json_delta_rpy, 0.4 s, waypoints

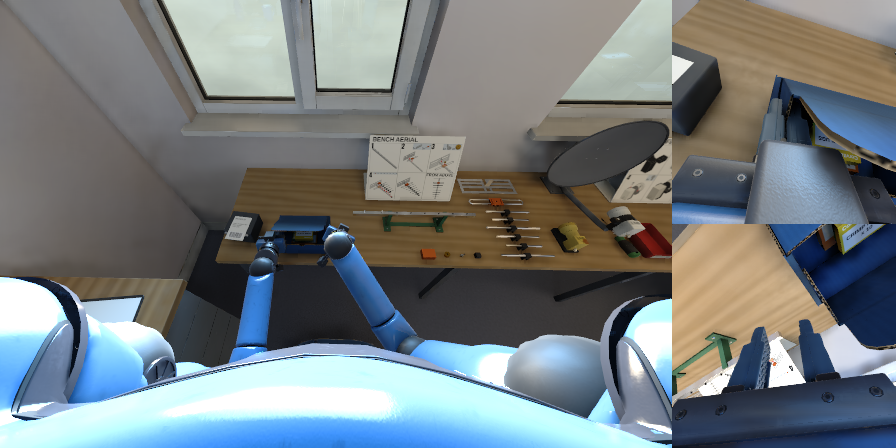R 521 2 169, 63 -1 -78, 32 91 26, 32. L 564 245 123, 91 3 -40, 6 -100 6, 6. Base. Camera 100 2 874, 55 2 -83, 3 -100 0

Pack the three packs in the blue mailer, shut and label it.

{"right": {"position": {"x": 3.0, "y": 1.6, "z": 20.3}, "rotation": {"roll": 14.0, "pitch": 22.0, "yaw": -11.6}, "grip": 0.39}, "left": {"position": {"x": 0.4, "y": 0.2, "z": -0.9}, "rotation": {"roll": -0.2, "pitch": 0.2, "yaw": 0.1}, "grip": 0.00}}
